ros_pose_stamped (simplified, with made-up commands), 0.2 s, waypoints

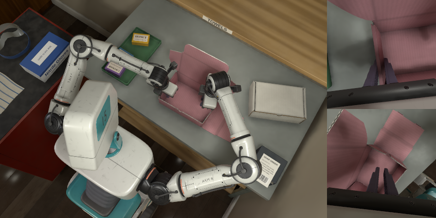R 452 -194 108, 7 12 -99, -92 -37 -11, 14. L 434 -15 20, 21 -1 -98, 0 -100 1, 17. Base. Camera -35 -298 1204, 31 20 -93, 53 -85 0
right_pose: {position: {x: 0.4522, y: -0.1943, z: 0.1076}, orientation: {x: -0.826, y: 0.559, z: 0.003, w: 0.071}}
right_gripper: {position: 0.0144}
left_pose: {position: {x: 0.4342, y: -0.0154, z: 0.0203}, orientation: {x: 0.994, y: 0.002, z: 0.106, w: 0.006}}
left_gripper: {position: 0.0174}
base: {forward: 0.0000, left: 0.0000, turn_left: 0.000}

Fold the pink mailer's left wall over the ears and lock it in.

right_pose: {position: {x: 0.4503, y: -0.1794, z: 0.1095}, orientation: {x: -0.863, y: 0.494, z: 0.003, w: 0.106}}
right_gripper: {position: 0.0094}
left_pose: {position: {x: 0.4343, y: -0.0155, z: 0.0193}, orientation: {x: 0.995, y: 0.001, z: 0.102, w: 0.000}}
left_gripper: {position: 0.0114}
base: {forward: 0.0000, left: 0.0001, turn_left: 0.000}
